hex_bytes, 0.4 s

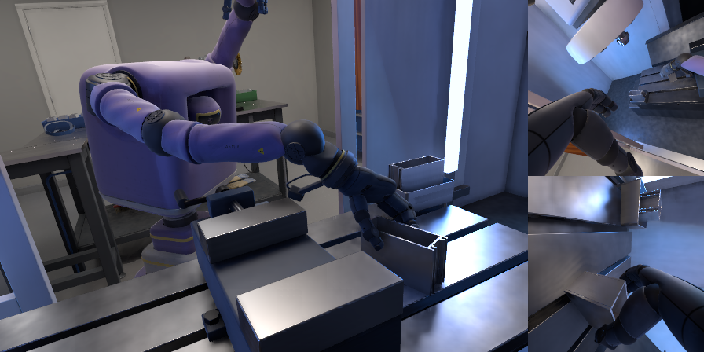R 171 275 450, 29 70 -65, 84 14 52, 60, tips 17 3 106, 26 78 107, 7 78 107. L -37 -124 909, 0 100 0, -93 0 38, 83, tips 17 11 104, 26 -92 107, 7 -92 107. Camera 336, -4 33 94, 99 11 0

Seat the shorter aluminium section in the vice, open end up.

81F80B82480080080079B80185280080079A7FF8007B97FC800800800800800800000800800800800800800800800800
